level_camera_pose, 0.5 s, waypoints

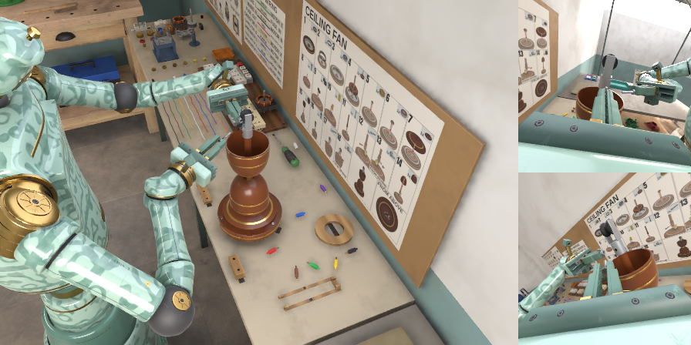R -108 741 879, 59 -7 80, 78 29 -55, 10. L -59 737 980, 37 -1 -93, -93 0 -37, 2. Base. Camera 1103, 0 70 72, 100 1 0
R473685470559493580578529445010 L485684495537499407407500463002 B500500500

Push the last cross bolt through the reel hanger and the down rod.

R472682473591500542541506409000 L485684495537499407407500463000
